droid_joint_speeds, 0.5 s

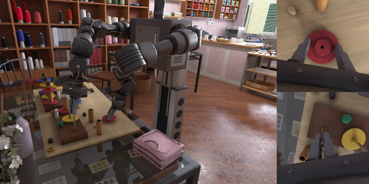R joints 95 -17 -117 54 -62 11 -38, 612 83 144, 19 8 -98, 39 -92 0, 7. L joints 82 8 -123 122 -56 -51 -17, 404 42 42, 39 -25 -88, -54 -84 0, 56. Torso joints 757. Base. Camera 855 878 548, -57 -74 -36, -80 60 4

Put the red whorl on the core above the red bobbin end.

[-0.01, 0.00, 0.00, -0.01, 0.00, 0.00, 0.00, 0.80, 0.01, -0.01, -0.03, -0.01, 0.04, 0.00, -0.01, 1.00, 0.002, 0.000, 0.000, 0.000]
